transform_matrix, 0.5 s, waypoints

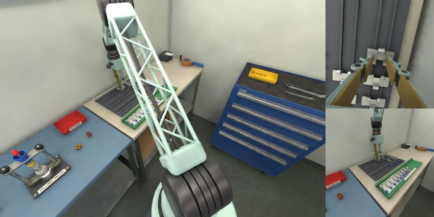R 888 -451 49, 0 0 -100, 100 2 0, 42. Camera 27 143 726, 42 -58 -70, -81 -58 0
matrix: -0.021 1.000 0.001 0.888 1.000 0.021 0.002 -0.451 0.002 0.001 -1.000 0.049; gripper: 0.042

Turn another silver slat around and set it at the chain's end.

matrix: -0.014 1.000 0.000 0.886 1.000 0.014 -0.001 -0.452 -0.001 0.000 -1.000 0.063; gripper: 0.032
